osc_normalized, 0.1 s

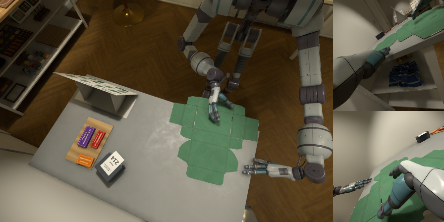R 597 36 894, 47 79 -40, 88 -46 12, 119, tips 21 -13 152, 30 130 154, 6 130 154. L 844 337 804, 10 -26 -96, -34 90 -28, 34, tips 73 -128 92, 37 -174 123, 6 -190 126. Base. Camera 1076 -120 1893, -34 -18 -93, -36 93 -5

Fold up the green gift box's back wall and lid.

[-0.028, 0.001, -0.042, 0.032, -0.019, -0.007, -1.00, 0.000, 0.000, 0.000, 0.000, 0.000, 0.000, 0.000, 0.000, 0.000, 0.001, 0.001, -0.029, 0.000, 0.000, 0.000, 0.44, 0.000, 0.000, 0.000, 0.000, 0.000, 0.000, 0.000, 0.000, 0.000, 0.000, 0.000, 0.000]
